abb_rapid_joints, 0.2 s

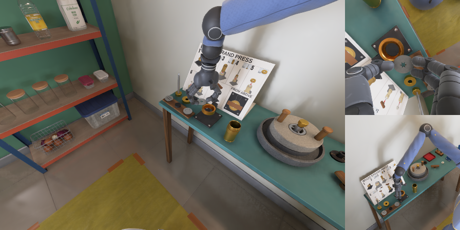R joints 124 15 -123 107 -58 23 68, 730 6 103, 2 1 -100, -36 93 0, 38, tips 0 -31 159, 15 30 160, -15 30 160. Torso joints 523. Camera 151 13 570, 68 18 -71, 24 -97 -1
MoveAbsJ [124.4,15.1,-123.3,107.5,-58.1,22.9,68.3], vmax, fine, tool0;
g_MoveTo 38.4;
Set_thumb [0.0,-30.9,158.9];
Set_index [15.2,29.9,160.0];
Set_middle [-15.2,30.1,160.3];
Set_torso [523.0];

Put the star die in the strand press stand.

MoveAbsJ [125.1,17.9,-124.5,110.1,-58.4,22.3,66.8], vmax, fine, tool0;
g_MoveTo 23.6;
Set_thumb [0.0,-27.9,157.8];
Set_index [15.2,28.7,159.6];
Set_middle [-15.2,28.0,159.7];
